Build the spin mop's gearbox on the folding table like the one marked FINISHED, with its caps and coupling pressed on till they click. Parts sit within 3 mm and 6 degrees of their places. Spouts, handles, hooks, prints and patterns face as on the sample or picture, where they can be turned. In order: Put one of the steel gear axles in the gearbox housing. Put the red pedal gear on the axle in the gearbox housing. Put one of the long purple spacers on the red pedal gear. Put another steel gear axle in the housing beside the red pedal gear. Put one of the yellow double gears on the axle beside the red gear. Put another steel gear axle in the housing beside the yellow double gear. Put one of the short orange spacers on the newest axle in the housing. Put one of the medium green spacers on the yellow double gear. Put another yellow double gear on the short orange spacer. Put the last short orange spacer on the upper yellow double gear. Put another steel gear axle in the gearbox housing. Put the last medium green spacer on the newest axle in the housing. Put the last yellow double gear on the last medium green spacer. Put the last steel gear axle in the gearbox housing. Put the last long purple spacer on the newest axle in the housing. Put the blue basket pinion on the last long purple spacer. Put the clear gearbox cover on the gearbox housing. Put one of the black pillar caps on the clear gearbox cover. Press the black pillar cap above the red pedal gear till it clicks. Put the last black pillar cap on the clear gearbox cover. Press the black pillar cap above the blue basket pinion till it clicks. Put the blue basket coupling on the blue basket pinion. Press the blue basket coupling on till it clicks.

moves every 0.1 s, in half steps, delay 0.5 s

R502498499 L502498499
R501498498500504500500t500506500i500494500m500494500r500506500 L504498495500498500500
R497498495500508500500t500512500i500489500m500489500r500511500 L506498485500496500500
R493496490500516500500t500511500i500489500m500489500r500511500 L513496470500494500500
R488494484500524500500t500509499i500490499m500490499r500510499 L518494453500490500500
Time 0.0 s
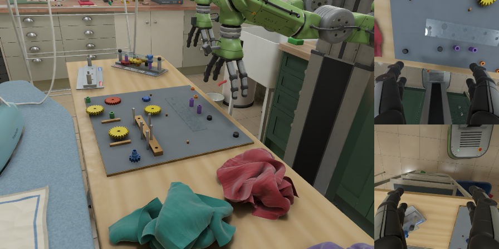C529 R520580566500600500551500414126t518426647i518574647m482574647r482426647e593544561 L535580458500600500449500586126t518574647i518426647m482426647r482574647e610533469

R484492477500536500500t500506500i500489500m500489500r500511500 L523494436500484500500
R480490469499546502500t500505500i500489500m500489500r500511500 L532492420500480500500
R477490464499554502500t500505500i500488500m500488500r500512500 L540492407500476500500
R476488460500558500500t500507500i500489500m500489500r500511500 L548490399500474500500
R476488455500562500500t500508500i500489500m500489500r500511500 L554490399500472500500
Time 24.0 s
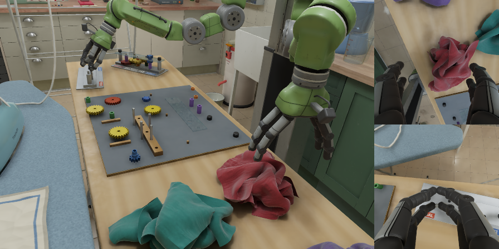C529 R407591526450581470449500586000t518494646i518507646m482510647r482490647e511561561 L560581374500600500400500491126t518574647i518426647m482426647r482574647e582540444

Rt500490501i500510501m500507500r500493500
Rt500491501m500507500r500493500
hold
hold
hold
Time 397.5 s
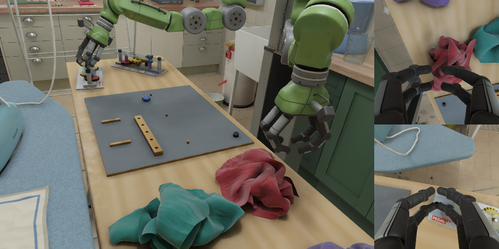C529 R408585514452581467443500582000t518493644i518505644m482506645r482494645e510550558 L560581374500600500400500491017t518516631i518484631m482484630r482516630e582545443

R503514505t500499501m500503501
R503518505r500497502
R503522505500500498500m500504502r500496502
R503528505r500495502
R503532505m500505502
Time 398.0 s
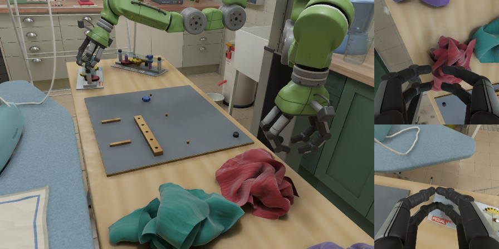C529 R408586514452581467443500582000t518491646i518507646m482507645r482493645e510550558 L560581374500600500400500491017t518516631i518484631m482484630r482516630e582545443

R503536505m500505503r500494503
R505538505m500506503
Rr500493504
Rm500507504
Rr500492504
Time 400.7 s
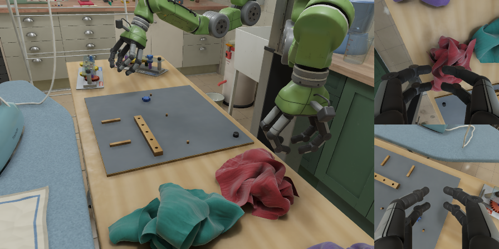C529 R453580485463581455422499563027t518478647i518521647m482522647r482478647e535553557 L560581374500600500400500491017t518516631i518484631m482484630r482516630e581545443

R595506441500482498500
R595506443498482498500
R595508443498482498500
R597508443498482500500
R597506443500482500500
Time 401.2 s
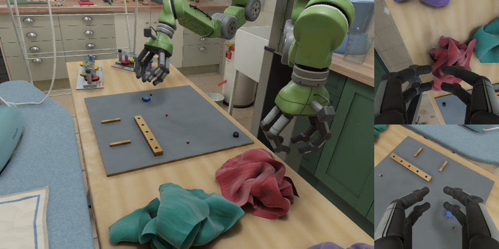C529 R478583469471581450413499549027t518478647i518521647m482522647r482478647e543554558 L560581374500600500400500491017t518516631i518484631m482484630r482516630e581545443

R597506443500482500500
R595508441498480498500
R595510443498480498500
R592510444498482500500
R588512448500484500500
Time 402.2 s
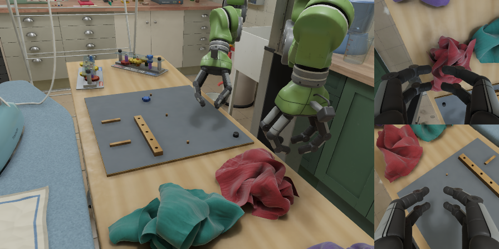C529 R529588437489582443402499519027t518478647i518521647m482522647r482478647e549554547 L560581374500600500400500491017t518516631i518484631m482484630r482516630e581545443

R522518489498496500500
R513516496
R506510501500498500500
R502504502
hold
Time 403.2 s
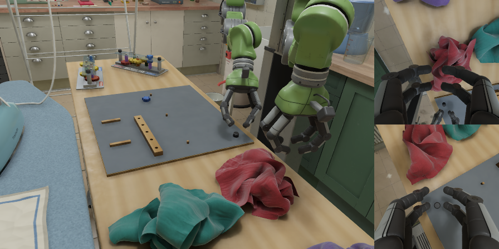C529 R543595428494582442400500509027t518478647i518521647m482522647r482478647e552556541 L560581374500600500400500491017t518516631i518484631m482484630r482516630e581545443

R501522504
R502522502
R502520502
R502512502
R502508502
R502504502
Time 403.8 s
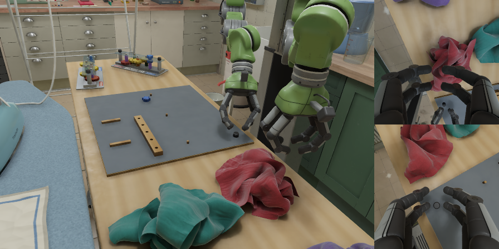C529 R543599428494581442400500509027t518478647i518521647m482522647r482478647e551557541 L560581374500600500400500491017t518516631i518484631m482484630r482516630e581545443

hold
hold
Rt500506500i500495500m500494500r500506500
hold
Rt500506500i500495500m500494500r500506500
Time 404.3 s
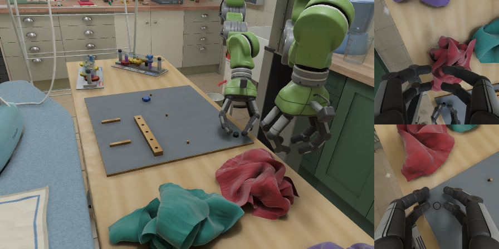C529 R543603428494582442400500509027t518478647i518521647m482522647r482478647e552558541 L560581374500600500400500491017t518516631i518484631m482484630r482516630e581545443

Rt500506500i500495500m500494500r500506500
Rt500506500i500495500m500494500r500506500
Rt500506500i500495500m500498499r500502499
Rt500506500i500495500
Rt500506500i500495500
Ri500495500
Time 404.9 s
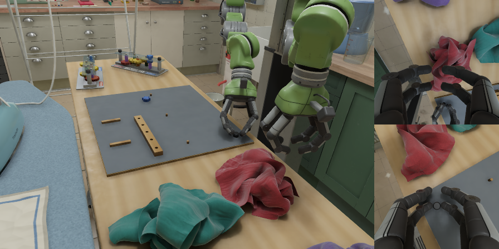C529 R543603428494581442400500509014t518486647i518516647m482516647r482484647e552558541 L560581374500600500400500491017t518516631i518484631m482484630r482516630e581545443

Ri500495500
Rt500503499i500497499m500496499r500504499
Rt500507496i500491495m500490496r500510496
Rt500505498i500495497m500493498r500507498
Rm500494498r500506498
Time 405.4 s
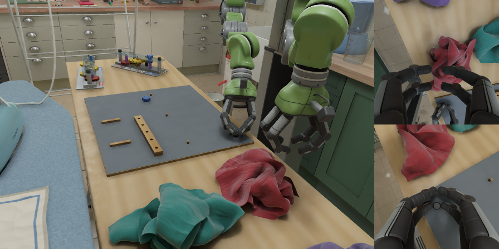C529 R543603428494582442400500509000t518495647i518509647m482515647r482485647e552558541 L560581374500600500400500491017t518516631i518484631m482484630r482516630e581545443

hold
R499494504t500503498
R499488504i500496498
R497478506
R490470511500502500500
R477464518500506500500t500502499
R462468532500510500500
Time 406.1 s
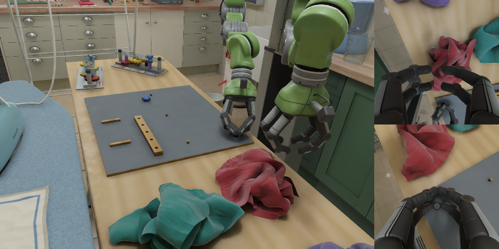C529 R543603428494582442400500509000t518496647i518508646m482515647r482485647e551558541 L560581374500600500400500491017t518516631i518484631m482484630r482516630e581545443

R446472544500512500500
R433476552500514500500
R421480560500516500500e490506537
R414484565500518500500
R412486568500520500500
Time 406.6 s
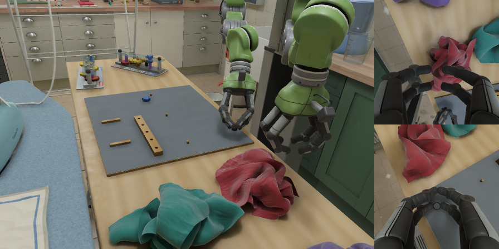C529 R540596431493581442401500512000t518496646i518508646m482515647r482485647e551556544 L560581374500600500400500491017t518516631i518484631m482484630r482516630e581545443

R409486570500520500500
R411490572502520502500
R411490572502520502500
R411490572500520502500
R411492572500520500500
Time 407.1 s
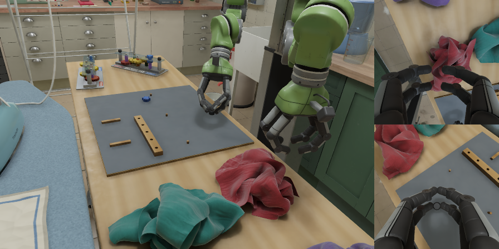C529 R520591445486581443403501525000t518495646i518508646m482515647r482485647e548557554 L560581374500600500400500491017t518516631i518484631m482484630r482516630e581545443

R411492574500522500500
R413490575502520500500
R414492577502520502500i500497499
R415490575502520502500
R414492577500522500500
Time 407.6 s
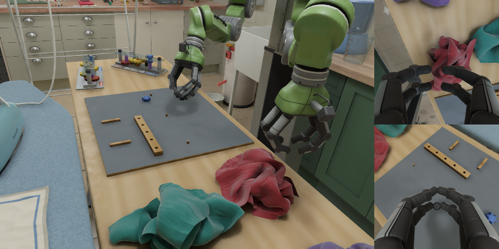C529 R494588465475581447410501543000t518495646i518508646m482515647r482485647e548557562 L560581374500600500400500491017t518516631i518484631m482484630r482516630e581545443

R416490577500520500500
R418492580500520502500
R418490580502520502500
R420492580502520500500
R417490582502520500500
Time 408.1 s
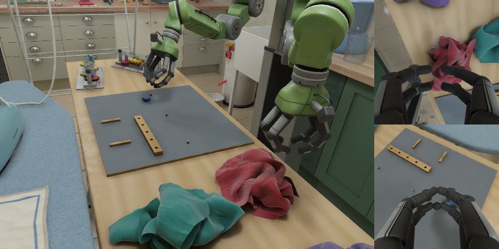C529 R473586482467581452418500557000t518495646i518508646m482515647r482485647e546556565 L560581374500600500400500491017t518516631i518484631m482484630r482516630e581545443

R419490584500522502500
R421490584500522502500
R423492585500520502500
R423490585502520500500
R423490585502520500500
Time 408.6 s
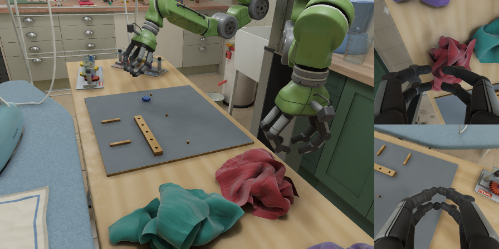C529 R449584505459582459431501572000t518495646i518508646m482515647r482485647e540554565 L560581374500600500400500491017t518516631i518484631m482484630r482516630e581545443

R423490585502520502500
R425492587500520502500
R427492587500520500500
R427492587502522500500
R427494585502520502500
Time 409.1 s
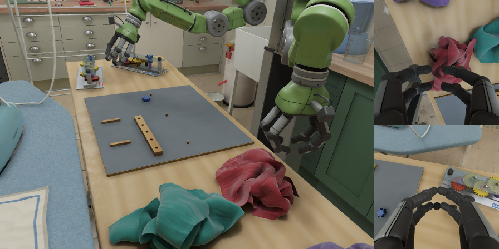C529 R430582525453582467443501582000t518495646i518508646m482515647r482485647e530552565 L560581374500600500400500491017t518516631i518484631m482484630r482516630e582545443

R432498582500520502500
R437500575500518502500
R444504566502516502500
R454508557502512502500
R464512545500510502500
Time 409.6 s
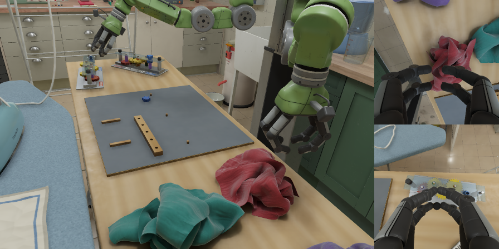C529 R410581547448582476459500591000t518495646i518508646m482515647r482485647e516548569 L560581374500600500400500491017t518516631i518484631m482484630r482516630e582545443

R474514532500508502500
R484516522502506500500
R492514511
R497510504
hold
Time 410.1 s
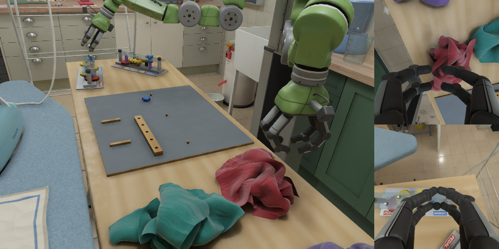C529 R395582565445581483471500596000t518495646i518508646m482515647r482485647e505545573 L559581374500600500400500491017t518516631i518484631m482484630r482516630e582545443

hold
R504500501
hold
hold
hold
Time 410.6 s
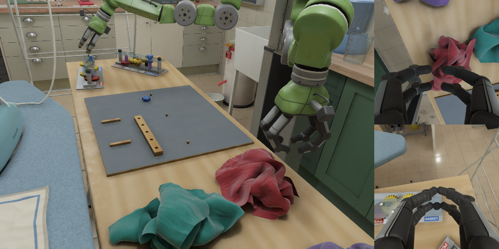C529 R391585569444581485474500597000t518495646i518508646m482515647r482485647e503545574 L559581374500600500400500491017t518516631i518484631m482484630r482516630e582545443

hold
R502498500
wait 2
R502498500
R502500500
R502502500
R502504500
R502504500
R502506500
R502506502
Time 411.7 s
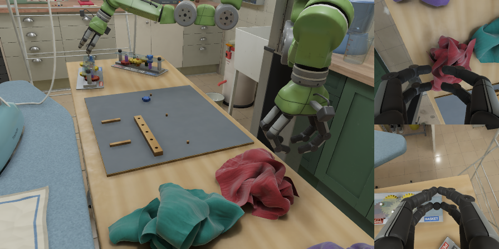C529 R391586569444581485474500597000t518495646i518508646m482515647r482485647e503545574 L559581374500600500400500491017t518516631i518484631m482484630r482516630e582545443

R502504502i500496498
hold
R502500500
hold
hold
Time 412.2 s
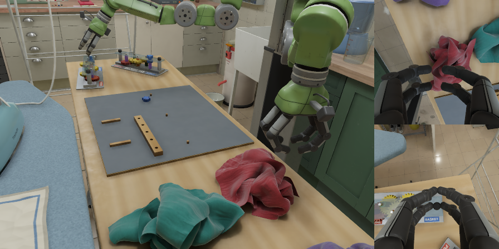C529 R391587568444581485474500597000t518495646i518508646m482515647r482485647e503546574 L559581374500600500400500491017t518516631i518484631m482484630r482516630e582545443

Ri500497499
hold
R502502500
R502504500
R502504500
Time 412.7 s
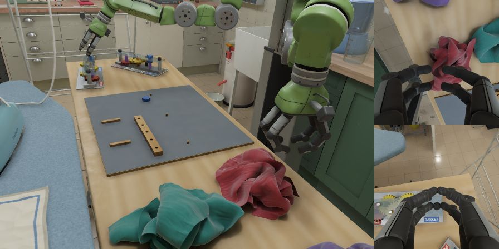C529 R391588569444581485474500597000t518495646i518508646m482515647r482485647e503546574 L559581374500600500400500491017t518516631i518484631m482484630r482516630e582545443

Rt500500499i500498499m500495498r500505498
Rt500493500i500504500m500499499r500501499
Rt500486501i500511501m500504500r500496500
Rt500485501i500512501m500505500r500495500
Rr500495500
Rt500496500
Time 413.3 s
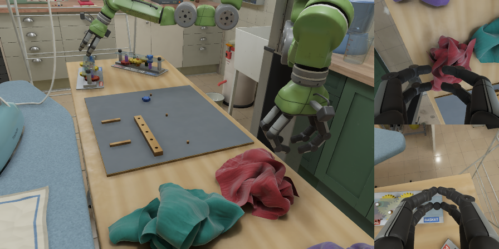C529 R391589569444581485474500597000t518495646i518508646m482515647r482485647e503547574 L559581374500600500400500491017t518516631i518484631m482484630r482516630e582545443

R502500502
Rt500501500
hold
Ri500499500
hold
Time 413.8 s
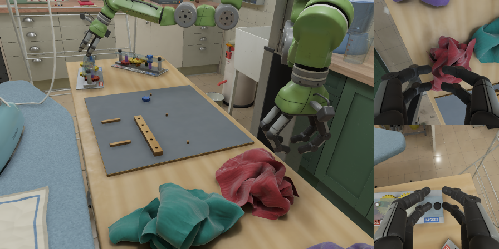C529 R391589568444581485474500597025t518479647i518520647m482520647r482481647e503547574 L560581374500600500400500491017t518516631i518484631m482484630r482516630e582545443

hold
R504490503
R504484503
R504482503
R502486502
R502490502
hold
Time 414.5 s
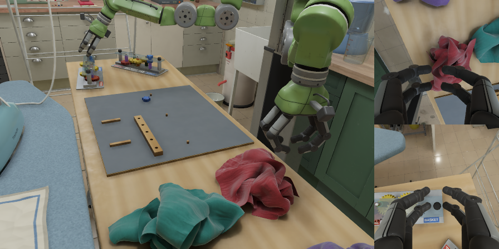C529 R391588569444581485474500597024t518480647i518520647m482520647r482480647e503546574 L559581374500600500400500491017t518516631i518484631m482484630r482516630e582545443

hold
Rt500504500i500496500m500497500r500503500
Rt500506500i500494500m500495500r500505500
Rt500506500i500494500m500495500r500505500
Rt500506500i500494500m500495500r500505500
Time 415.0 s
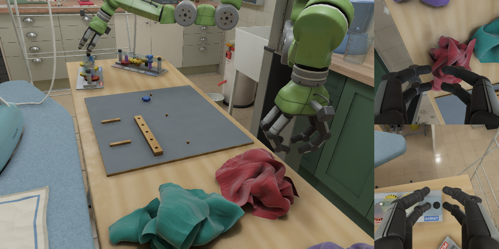C529 R392585569444581485474500597024t518480647i518520647m482520647r482480647e503545574 L559581374500600500400500491017t518516631i518484631m482484630r482516630e582545443

Rt500505500i500495500m500494500r500505500
Rm500495500r500505500
Rt500503499i500495499m500496499r500504499
Rt500501500i500499500m500498500r500503500
hold
R502502502
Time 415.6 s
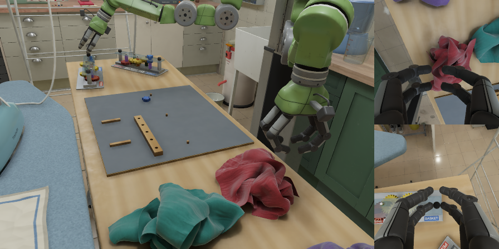C529 R392585569444581485474500597007t518489647i518512647m482514647r482486647e503545574 L559581374500600500400500491017t518516631i518484631m482484630r482516630e582545443

R502508502
R504510503
R504512501
R504512501
R504514501
R504518503498500500500
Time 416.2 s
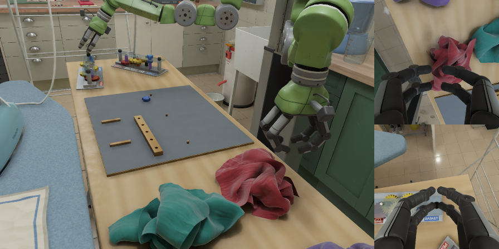C529 R391586569444581485474500597003t518491647i518509647m482510647r482490647e503546574 L559581374500600500400500491017t518516631i518484631m482484630r482516630e582545443

R504522503
R506526503m500499500
R506530501r500501500
hold
hold
